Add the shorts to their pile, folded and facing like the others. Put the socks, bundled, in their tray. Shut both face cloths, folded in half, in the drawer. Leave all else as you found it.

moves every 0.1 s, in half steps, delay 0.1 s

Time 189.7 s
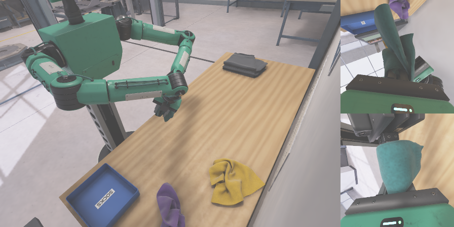C542 R472643411456586526585550482032e407579375 L477637413472514405582452469006e514614555

R497498503501500499490
R497498503501500499490
R497496503500500500490
R497496503500500500490
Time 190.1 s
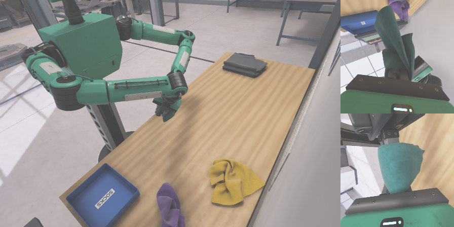C542 R472643411456586527585550482020e407579375 L477637414472514405582452469007e514614555

R497498506500500500496
hold
hold
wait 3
L496498496500500500504
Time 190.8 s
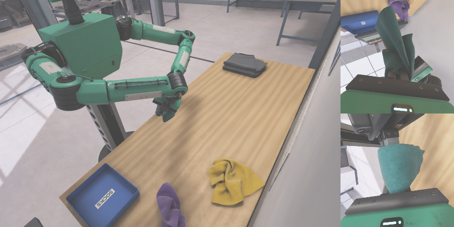C542 R472643411456586527585550481020e407579375 L477637414472514405582453469007e514614555

hold
hold
hold
R496498501
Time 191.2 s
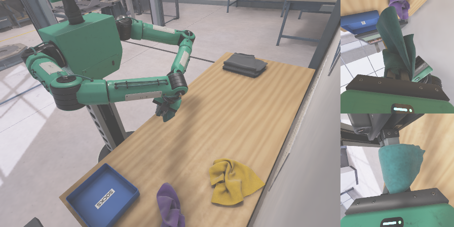C542 R472643411455586527585550481019e407579375 L477637414472514405582453468009e514614555

R495500494
R492500488
R491500484
R491502481
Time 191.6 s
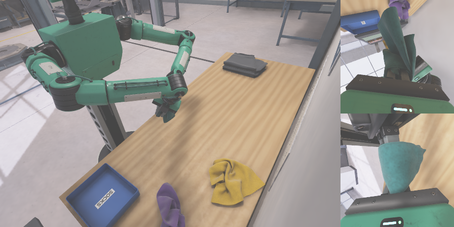C542 R472643409455585527585550482017e406579374 L477637413472514405582453468010e514614554

R491502481
R492502483 L496498501
R493500487
hold
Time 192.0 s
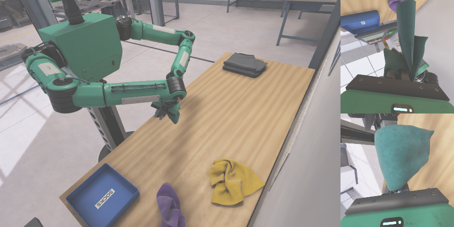C542 R470644405455585527585550482015e404580373 L477637413472514405582453469011e514614554

R496498498
hold
hold
hold
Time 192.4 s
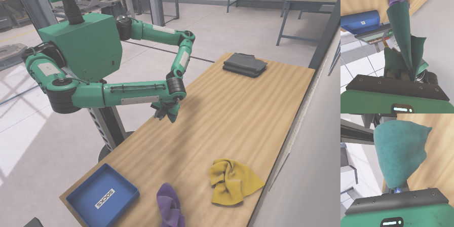C542 R470644405455585527585550482015e404580373 L477637413472514405582453469011e514614554

hold
hold
hold
R499498501500500500522
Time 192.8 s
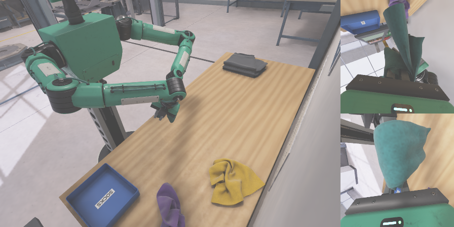C542 R470644405455585527585550482015e404580373 L477637413472514405582453469011e514614554

hold
R500500500500500500540 L497498500500500500503
R501502501500500500521
R501500501500500500523
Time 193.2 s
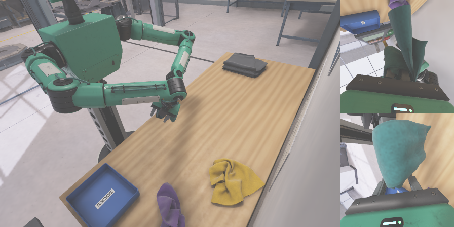C542 R471645405455585527585550482058e405580373 L477637413472514405582453469013e514614554

R501500501
R501500501499498499522 L496498501500500500503
R500500500
R501500501 L497498500500500500503
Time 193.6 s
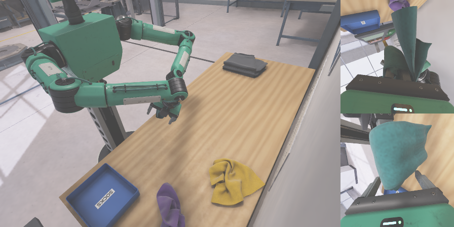C542 R472645405455586526585550482100e406580374 L477637413472514405582453469018e514614554

R503500509
R502498517
R501496521
R501498521 L496498501500500500504
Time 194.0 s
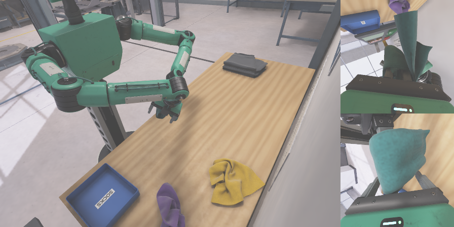C542 R473645408455586526585550482100e407581375 L477637413472514405582453469018e514614554

R501498521
R501498518
R500498511
hold
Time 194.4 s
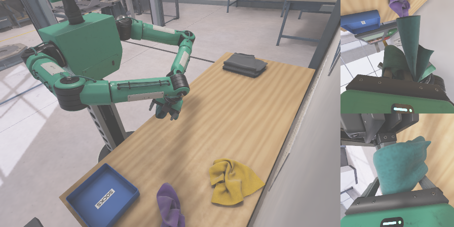C542 R474645412455586526585550482100e409581377 L477637413472514405583453469021e514614554

hold
L497498500
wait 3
R496498498
hold
hold
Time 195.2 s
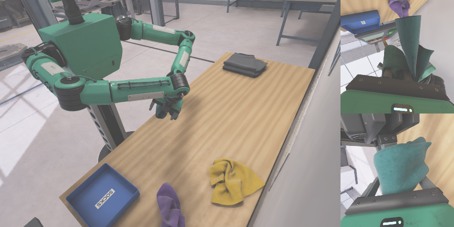C542 R474645412455586526585550482100e408581376 L477637413472514405583453469021e514614554

hold
R496498501501500499487
R496496501501500499475 L497498500499500499497
R494496500500500500500
R494496500500500500487
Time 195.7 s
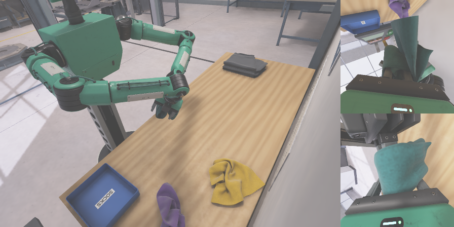C542 R474645412456586526585549482075e408581376 L477637413472514405582453469018e514614555

hold
R496498501500500500490
R494498503500500500490
R493498501500500500490 L494498500500500500497
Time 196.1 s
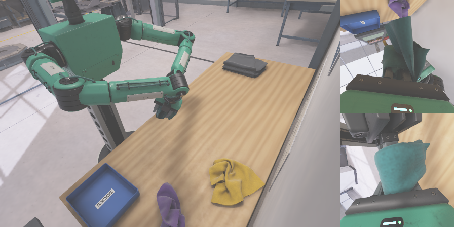C542 R473645412456586526585550482052e408581376 L477637413472514405582453469018e514614555

R494496500500500500490
R494496500499500499490 L497498500
R497498500499500499490
R497498500500500500490
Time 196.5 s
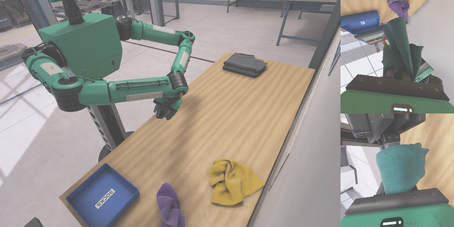C542 R473644412456586526585549482039e407581375 L477637413472514405582452469013e514614555

R496498504500500500490
R496496504500500500490
R496496504501500499490
R494496505500500497490
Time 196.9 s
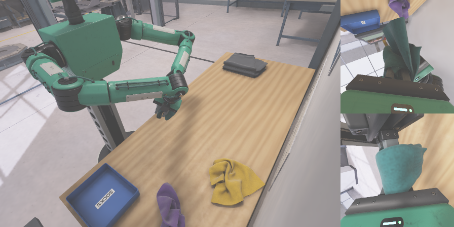C542 R472644411455585526585550482023e407581375 L477637414472514405582452469014e514614555

R494496505499500499490
R496496504500498500490
R497496506500498500491
R497498506500498500491
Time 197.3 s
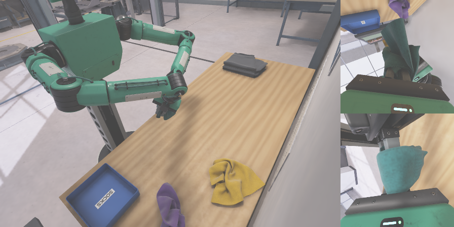C542 R472644411456586526585549482016e407580375 L477637414472514405582453469014e514614555

R497498506501498499492
R497496506501498499492
R497496506500500500492
hold
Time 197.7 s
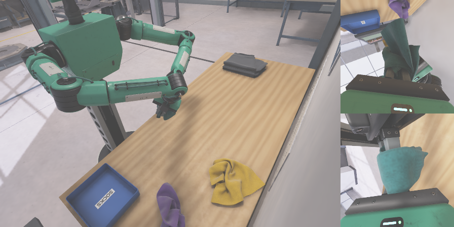C542 R472644411456586526585549482015e407581375 L477637414472514405582453469014e514614555

R496498501
R494498497
R493498493
R492500491
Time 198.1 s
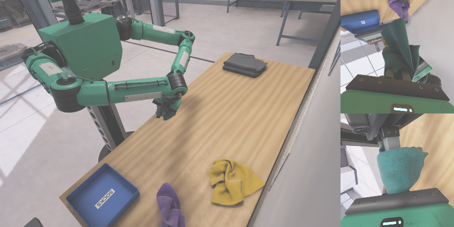C542 R472644411456586526585549482014e406581374 L477637413472514405582453469014e514614555

R493500490
R492500488
R492500488
R492500488e500498500 L499498501501500499497
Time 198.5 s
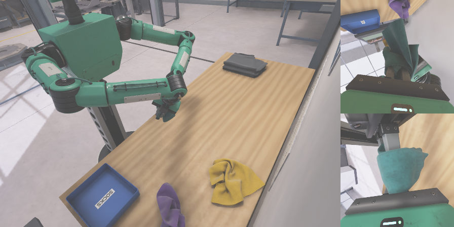C542 R471645409456586526585549482012e405581373 L477637413472514405582453469015e514615554

R493500487e501494501
R493500487
hold
L499498501
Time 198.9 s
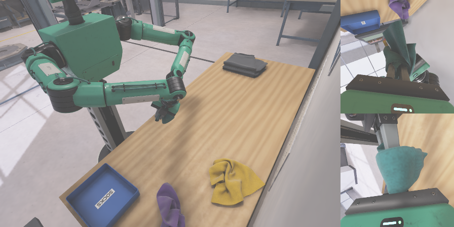C542 R470645406456586526585549482012e405580373 L477637413472514405582453468012e514614554

hold
L499500501500500500503
hold
hold
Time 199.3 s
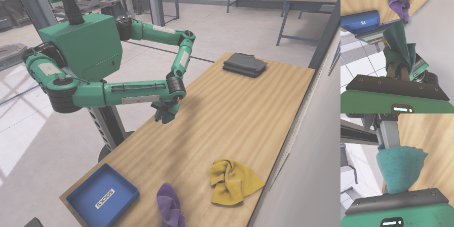C542 R470645406456586526585549482012e405580373 L477637413472514405582453468015e514614554

L496498501500498500497
hold
hold
hold
